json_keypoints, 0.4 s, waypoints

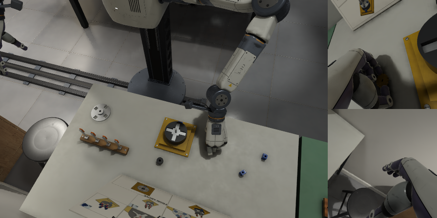R 540 -253 291, 0 0 -100, 100 0 0, 96, tips 15 -12 123, 21 106 124, 4 106 125, -13 107 122, -28 104 102. L 529 471 -4, 0 0 -100, -96 -28 0, 14, tips 17 -25 107, 18 -64 108, 6 -43 74, -10 -40 66, -21 -39 60. Camera 850 448 834, -44 -21 -87, -32 94 -7
{"right": {"points": [540.3, -253.1, 410.7, 482.3, -253.0, 290.7, 598.3, -253.0, 290.7], "thumb": [14.9, -12.0, 123.1], "index": [21.1, 105.6, 124.2], "middle": [3.9, 106.3, 125.3], "ring": [-12.5, 106.7, 121.6], "little": [-28.1, 104.4, 102.2]}, "left": {"points": [529.2, 471.6, 116.1, 513.2, 466.6, -3.9, 545.5, 476.2, -3.9], "thumb": [17.3, -25.0, 106.8], "index": [17.7, -64.1, 107.7], "middle": [6.1, -43.4, 74.1], "ring": [-10.2, -40.3, 65.9], "little": [-21.5, -39.1, 59.7]}}

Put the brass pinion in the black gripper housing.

{"right": {"points": [540.7, -253.0, 410.1, 482.6, -253.0, 290.1, 598.6, -252.9, 290.0]}, "left": {"points": [529.1, 471.7, 124.5, 519.6, 468.7, 4.5, 538.8, 474.4, 4.5], "thumb": [17.1, -29.1, 105.4], "index": [18.6, -60.0, 106.4], "middle": [6.1, -43.4, 68.9], "ring": [-10.2, -40.3, 61.1], "little": [-20.3, -39.7, 55.5]}}
